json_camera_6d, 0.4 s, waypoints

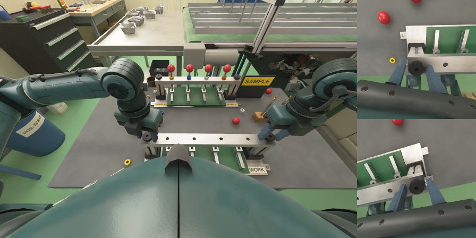R 298 57 387, 0 63 78, 100 3 -2, 45. L -102 57 389, 0 63 78, 97 20 -16, 45. Base. Head 0 52. Camera 484, 0 -62 -78
{"right": {"position": [0.298, 0.057, 0.387], "rotation": [0.036, -0.780, 0.625, 0.999, 0.029, -0.022], "gripper": 0.045}, "left": {"position": [-0.102, 0.057, 0.389], "rotation": [0.251, -0.755, 0.606, 0.968, 0.195, -0.158], "gripper": 0.045}, "base": [0.000, 0.000, 0.000], "head": [0.000, 0.899]}

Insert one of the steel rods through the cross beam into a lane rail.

{"right": {"position": [0.311, 0.016, 0.370], "rotation": [-0.277, -0.751, 0.599, 0.961, -0.216, 0.174], "gripper": 0.045}, "left": {"position": [-0.129, 0.029, 0.356], "rotation": [-0.082, -0.780, 0.620, 0.997, -0.065, 0.050], "gripper": 0.045}, "base": [0.000, 0.000, 0.000], "head": [0.000, 0.899]}
